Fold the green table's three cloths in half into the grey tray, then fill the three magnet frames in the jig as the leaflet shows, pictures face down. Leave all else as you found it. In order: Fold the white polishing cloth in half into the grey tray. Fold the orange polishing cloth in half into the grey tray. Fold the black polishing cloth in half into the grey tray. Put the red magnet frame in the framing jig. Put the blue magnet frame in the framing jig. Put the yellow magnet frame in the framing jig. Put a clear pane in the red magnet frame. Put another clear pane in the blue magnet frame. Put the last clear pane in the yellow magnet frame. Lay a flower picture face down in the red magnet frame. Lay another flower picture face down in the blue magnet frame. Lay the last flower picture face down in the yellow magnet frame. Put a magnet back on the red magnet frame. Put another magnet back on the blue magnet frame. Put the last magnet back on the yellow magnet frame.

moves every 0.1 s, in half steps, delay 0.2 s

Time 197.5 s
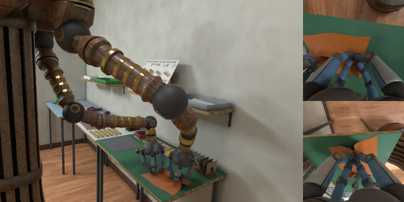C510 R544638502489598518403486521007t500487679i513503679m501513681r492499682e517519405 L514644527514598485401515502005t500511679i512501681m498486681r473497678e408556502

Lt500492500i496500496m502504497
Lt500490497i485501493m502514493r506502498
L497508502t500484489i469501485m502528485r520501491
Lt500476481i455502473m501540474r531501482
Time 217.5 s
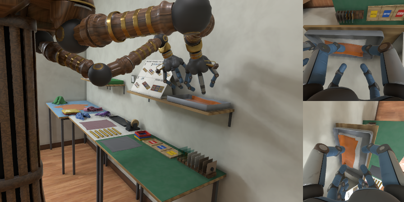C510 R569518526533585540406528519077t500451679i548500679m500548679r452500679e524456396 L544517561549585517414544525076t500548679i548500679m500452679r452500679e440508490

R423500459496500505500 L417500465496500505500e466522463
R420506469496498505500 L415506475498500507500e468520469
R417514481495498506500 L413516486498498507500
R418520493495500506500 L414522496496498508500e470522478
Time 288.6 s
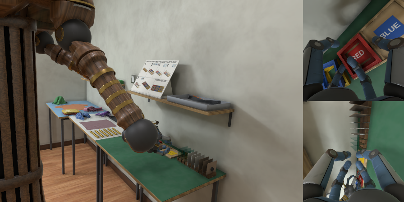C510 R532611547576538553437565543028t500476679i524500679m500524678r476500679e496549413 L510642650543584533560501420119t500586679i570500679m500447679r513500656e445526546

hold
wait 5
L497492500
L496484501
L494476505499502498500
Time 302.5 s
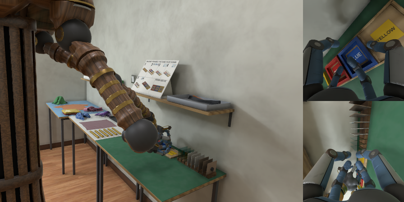C510 R531611547576538554437565543028t500476679i524500679m500524678r476500679e496550413 L529640623539584539561509421113t500568679i570500679m499435680r513500656e449519531

L480480520m501495500
L472480532497502500500
L465484543m501497499
L459488552499504498500m501498499
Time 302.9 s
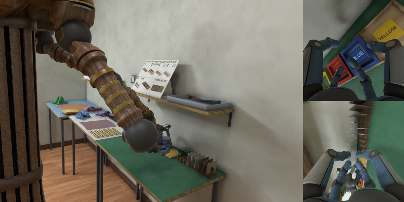C510 R532611547576538554437565543028t500476679i524500679m500524678r476500679e496550413 L527638626539584538561508421115t500568679i570500679m499433681r513500656e449518530

L456490554498504497500m501499499e496512528
L456492554498504497500e499510534
L458494553
L456496554499502498500
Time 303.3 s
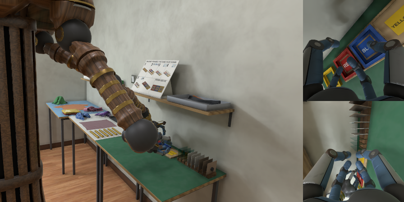C510 R532611547576537554437565543028t500476679i524500679m500524678r476500679e496549413 L518635637541584536558506419117t500568679i570500679m500431680r513500656e448520535

L456496554498504497500
L455498556498504497500
L458500553
L456500554497502500500
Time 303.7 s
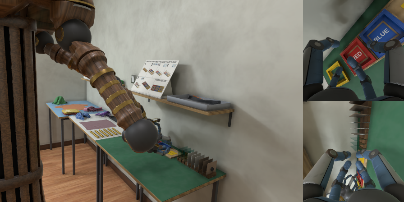C510 R532611547576538554437565543028t500476679i524500679m500524678r476500679e496549413 L509635649543584533556504418118t500568679i570500679m500430679r513500656e447524542

L459498555496502498500e493504553
L459500555498502497500e492506555
L458502553499502498500e488510553
L456504554499502498500e486512554
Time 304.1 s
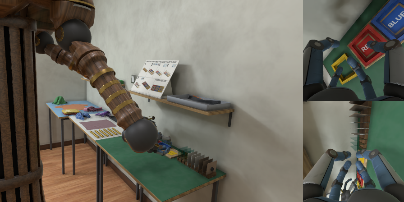C510 R532611547576538554437565543028t500476679i524500679m500524678r476500679e496549413 L500635661544584531555502417118t500568679i570500679m500430679r513500656e445526552

L456504554499502498500e484510558
L458504553499502498500e483510556
L463504547e484508551
L469506539
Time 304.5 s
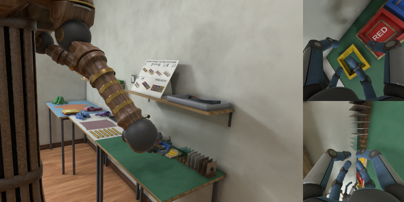C510 R531611547576538554437565543028t500476679i524500679m500524678r476500679e496549413 L492636672545584529554501416118t500568679i570500679m500430679r513500656e443528560

L476504528
L483502518
L490500510
hold
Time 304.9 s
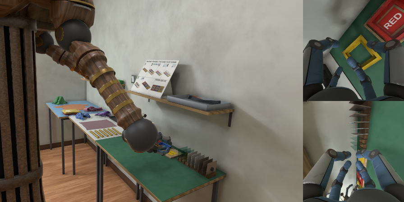C510 R531611547576538553437565543028t500476679i524500679m500524678r476500679e496549413 L486637681546584529553500415118t500568679i570500679m500430679r513500656e439530569

hold
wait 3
L499498498
hold
hold
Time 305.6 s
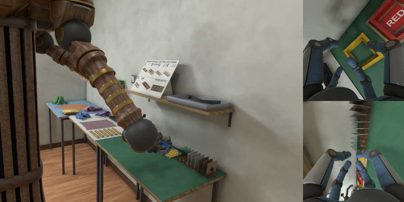C510 R532611547576538553437565543028t500476679i524500679m500524678r476500679e496549413 L485638682546584529553500415118t500568679i570500679m500430679r513500656e439530570

hold
Lt500512500m500507500
hold
Lt500512500m500507500
Lt500508500m500506500
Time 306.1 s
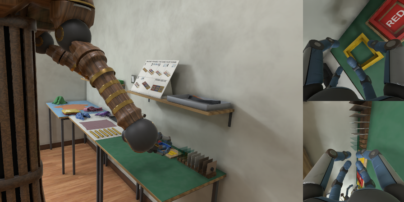C510 R532611547576538553437565543028t500476679i524500679m500524678r476500679e496549413 L486638682546584529553500415122t500577679i570500679m500435679r513500656e439530570

Lt500507500m500506500
Lt500506500m500506500
Lt500504500m500506500
Lm500506500
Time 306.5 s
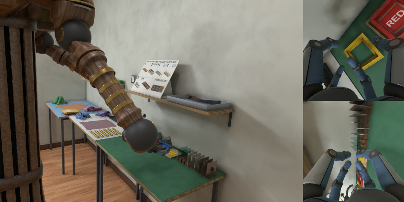C510 R532611547576538553437565543028t500476679i524500679m500524678r476500679e496549413 L486638682546584529553500415125t500586679i570500679m500442680r513500656e439530570

Lm500506500
Lm500506499
Lm500506499
hold
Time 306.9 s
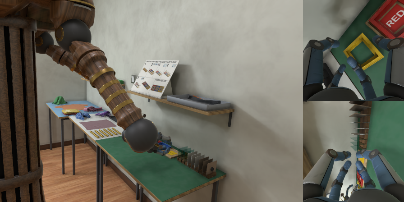C510 R532611547576538553437565543028t500476679i524500679m500524678r476500679e496549413 L486638682546584529553500415120t500588679i570500679m500449679r513500656e439530570

hold
L497500500m500501500
L497504500
L498508501500502500500
L500510500
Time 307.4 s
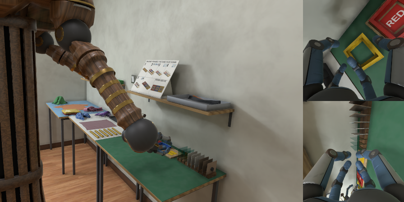C510 R532611547576538553437565543028t500476679i524500679m500524678r476500679e496549413 L486638682546584529553500415116t500588679i570500679m500452679r513500656e439530570

L499510498
L497512500
L497514500
L497516500
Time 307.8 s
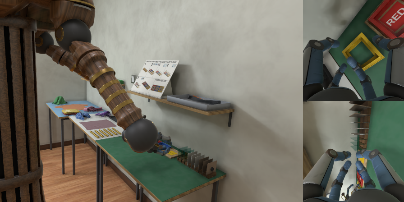C510 R532611547576538553437565543028t500476679i524500679m500524678r476500679e496549413 L486640682546584529553500415116t500588679i570500679m500453679r513500656e438531571

L497514502
L497510502
L497504500
L496502501
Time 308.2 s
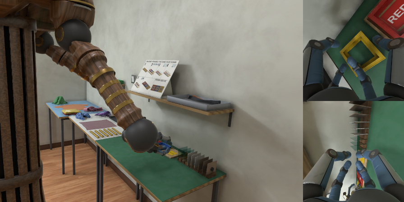C510 R532611547576538554437565543028t500476679i524500679m500524678r476500679e496549413 L486644682546584529553500415116t500588679i570500679m500453679r513500656e436533573

hold
hold
hold
hold
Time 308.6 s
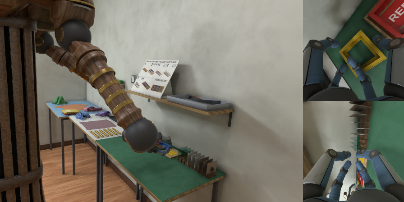C510 R531611547576537554437565543028t500476679i524500679m500524678r476500679e496549413 L485645682546584529553500415114t500588679i570500679m500454680r513500656e436533573

hold
Lm500503501
hold
Lm499503501
Lm499503501
Lm499503501
Lm498503501
Lm498503501
Lm498503501
Lm498503501
hold
Lm498503500
Lm498502500
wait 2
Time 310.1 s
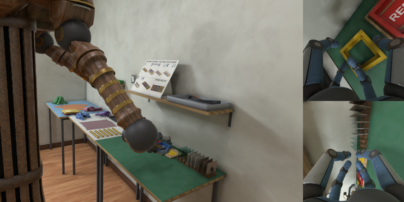C510 R531611547576537554437565543028t500476679i524500679m500524678r476500679e496549413 L485644682545584530553501415112t500588679i570500679m500457682r513500656e436533572

hold
L502502499499502498500
Lm499502500
L500502497500500500500
L500500497
hold
L499500498500502500500
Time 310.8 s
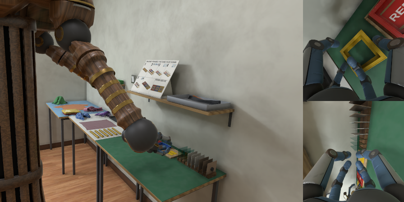C510 R531611547576538553437565543028t500476679i524500679m500524678r476500679e496549413 L485644682545584530553502415112t500588679i570500679m500457682r513500656e436533572

hold
Lm499501500
hold
hold
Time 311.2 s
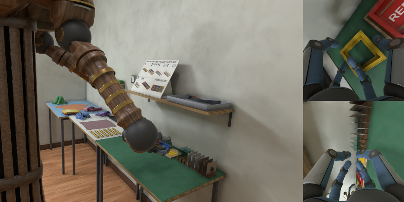C510 R532611547576537554437565543028t500476679i524500679m500524678r476500679e496549413 L486644682545584530552503415111t500588679i570500679m500458682r513500656e436533571

hold
hold
Lm499502500
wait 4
Lm498498501
Lm498495501
Lm498495500
L498500501m498496500
Lm498496500
Lm499496500
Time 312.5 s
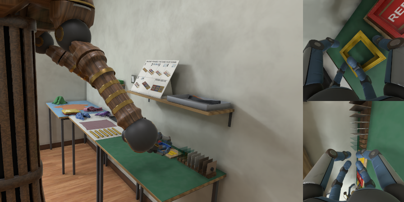C510 R532611547576538553437565543028t500476679i524500679m500524678r476500679e496549413 L486644682545584530552502415112t500588679i570500679m499456682r513500656e436533571

Lm499495501
Lm500495501
Lm500497501
Lm501500501
Lm501502501
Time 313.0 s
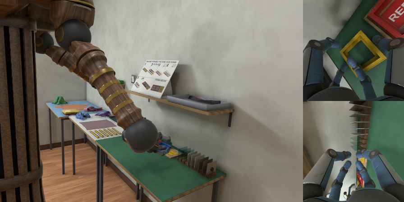C510 R531611547576538554437565543028t500476679i524500679m500524678r476500679e496549413 L486644682545584530552502415114t500588679i570500679m500454682r513500656e436533572

Lm501503501
Lm500508498
Lm500503501
Lm499503501
Lm499503500
Lm499503500
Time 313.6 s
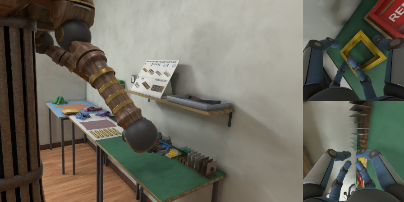C510 R532611547576538554437565543028t500476679i524500679m500524678r476500679e496549413 L486644682545584530552502415108t500588679i570500679m500460682r513500656e436533572

Lm499504500
hold
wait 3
Lt500490500
hold
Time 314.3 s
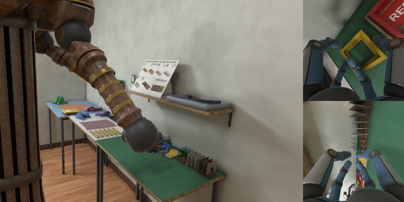C510 R531611547576537554437565543028t500476679i524500679m500524678r476500679e496549413 L485644682545584530553503415106t500588679i570500679m500462683r513500656e436533572

Lt500489500
Lt500486500
Lt500486500
Lt500485500
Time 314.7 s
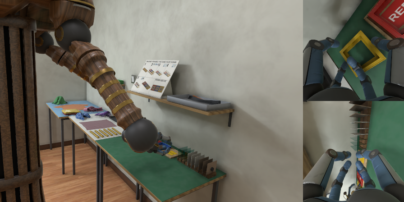C510 R532611547576537553437565543028t500476679i524500679m500524678r476500679e496549413 L486644682545584530552503415102t500582679i570500679m500460684r513500656e436533571

Lt500485499
Lt500485499
Lm498508498
Lt500488500
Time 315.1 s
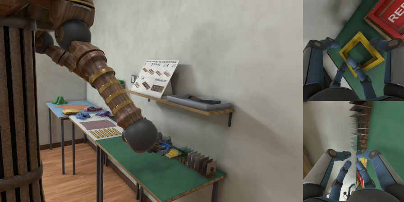C510 R532611547576537553437565543028t500476679i524500679m500524678r476500679e496549413 L486644682545584530552503415101t500577679i570500679m501456685r513500656e436533571

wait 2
L494494502
L496486501
L500472497
L505462491e519478488
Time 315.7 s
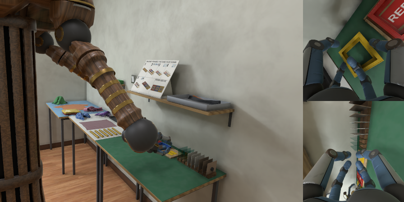C510 R532612547576538553437565543028t500476679i524500679m500524678r476500679e496549413 L485643682545584530552503415102t500574679i570500679m499453685r513500656e437533571

L514466476
L523476464
L528486458500498500500
L530492454
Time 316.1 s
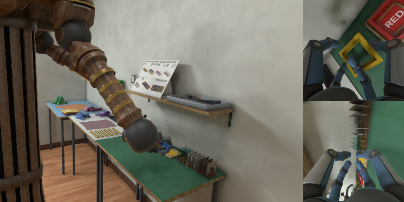C510 R531611547576537553437565543028t500476679i524500679m500524678r476500679e496549413 L488636678545584530552502415102t500574679i570500679m499453685r513500656e441529564

L532496453500498500500
L532496453500498500500e513488467
L532496453
L533496454500498500500
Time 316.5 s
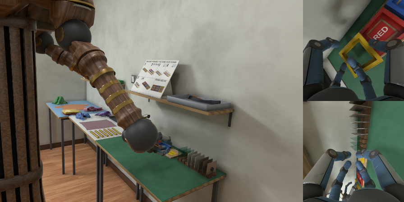C510 R532611547576538553437565543028t500476679i524500679m500524678r476500679e496549413 L496635668545584531554502416102t500574679i570500679m499453685r513500656e444527555

L532498453
L533498451500498500500
L532498453
L532498453e508486478
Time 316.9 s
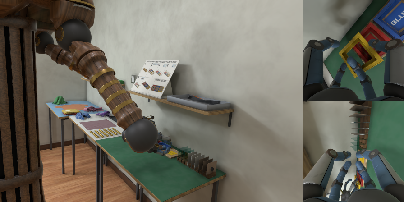C510 R532611547576538553437565543028t500476679i524500679m500524678r476500679e496549413 L503635658545584532555502416102t500574679i570500679m499453685r513500656e446526547

L532498453500498500500
L533498454
L532500453498498501500
L532498453
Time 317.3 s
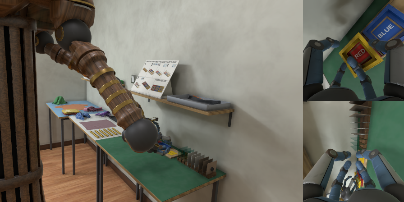C510 R532611547576538553437565543028t500476679i524500679m500524678r476500679e496549413 L511635648544584532556503417102t500574679i570500679m499453685r513500656e447523540

L532496453500498500500
L530498454
L532500453
L532500453500498500500e507484487
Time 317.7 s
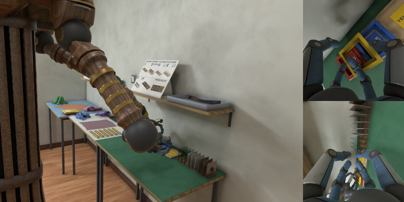C510 R532611547576538553437565543028t500476679i524500679m500524678r476500679e496549413 L519635637543584533557503418102t500574679i570500679m499453685r513500656e448521534

L532498453e509482488
L532498453e507484489
L530500454500498500500
L530500454
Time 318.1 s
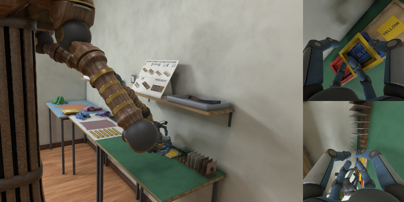C510 R532611547576538553437565543028t500476679i524500679m500524678r476500679e496550413 L526635627543584533558503419102t500574679i570500679m499453685r513500656e449517529

L533500451500498500500
L532500453
L530502454
L528504455500498500500
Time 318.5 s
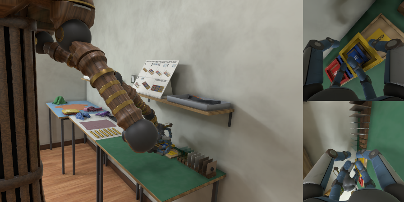C510 R532611547576538553437565543028t500476679i524500679m500524678r476500679e496550413 L534636616542584534559503419102t500574679i570500679m499453685r513500656e450515527

L527504459
L521504466e498504507
L513506477502500499500e499506508
L506504485
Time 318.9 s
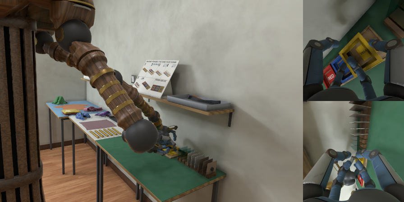C510 R532611547576538553437565543028t500476679i524500679m500524678r476500679e496549413 L541637607541584535560504420102t500574679i570500679m499453685r513500656e450515526

L501500492500500500500
hold
L496498501
hold
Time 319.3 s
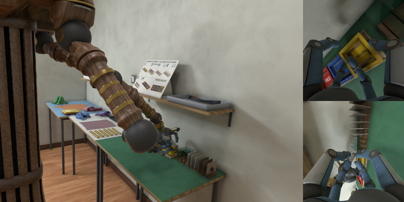C510 R532611547576538554437565543028t500476679i524500679m500524678r476500679e496550413 L543638604541584536560504420102t500574679i570500679m499453685r513500656e450515526

hold
hold
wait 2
L493496501
hold
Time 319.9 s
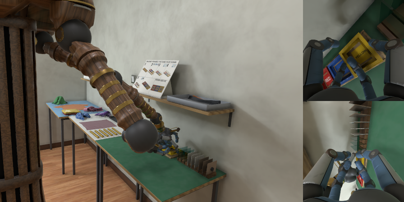C510 R532611547576538553437565543028t500476679i524500679m500524678r476500679e496550413 L543638604541584535560504420102t500574679i570500679m499453685r513500656e450515526

hold
L497496500
hold
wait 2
L496498498501500502500
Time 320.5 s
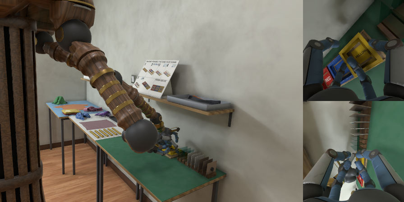C510 R532611547576538553437565543028t500476679i524500679m500524678r476500679e496550413 L543638604541584535560504420102t500574679i570500679m499453685r513500656e450515526

L498498497
L498498497503500500500
L498498497504502502500
L499498496504502502500
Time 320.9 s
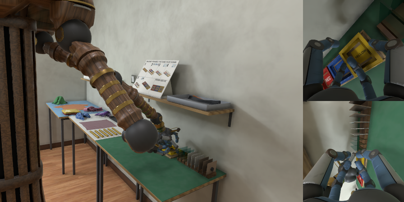C510 R532611547576538553437565543028t500476679i524500679m500524678r476500679e496550413 L543638604541584537560506420102t500574679i570500679m499453685r513500656e449516525

L500496497504500502500
L499498496503500500500
L498500497503500500500
L497498500503500500500
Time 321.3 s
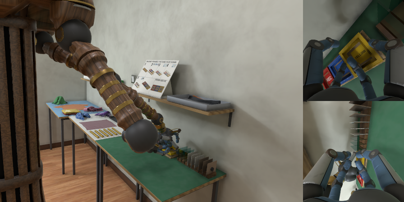C510 R532611547576538553437565543028t500476679i524500679m500524678r476500679e496550413 L544638603539583539559509420102t500574679i570500679m499453685r513500656e448518524

L497498500
hold
hold
L497498500500502500500
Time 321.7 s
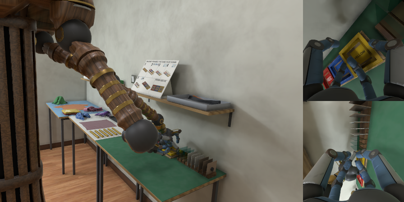C510 R532611547576538553437565543028t500476679i524500679m500524678r476500679e496550413 L544639603539583540559510420102t500574679i570500679m499453685r513500656e448519524

hold
L496498501500500500500
L496496501
hold
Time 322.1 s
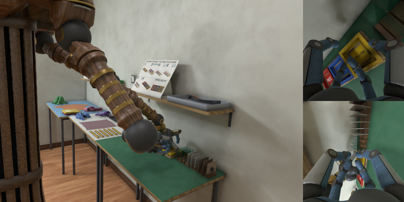C510 R532611547576538553437565543028t500476679i524500679m500524678r476500679e496550413 L544639603539583539559510420102t500574679i570500679m499453685r513500656e448519524

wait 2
Lt500511499m500497499
Lt500512499
Lt500512499
Lt500505500m501497499
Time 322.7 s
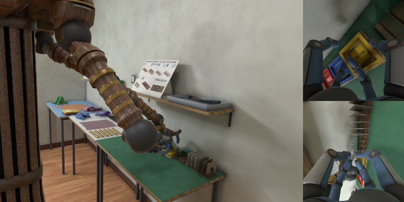C510 R532611547576538553437565543028t500476679i524500679m500524678r476500679e496550413 L544639603539583539559510420110t500582679i570500679m499452685r513500656e448519524

Lt500499501m501497499
Lt500496501m501497499
Lm500497499
Lm500497499
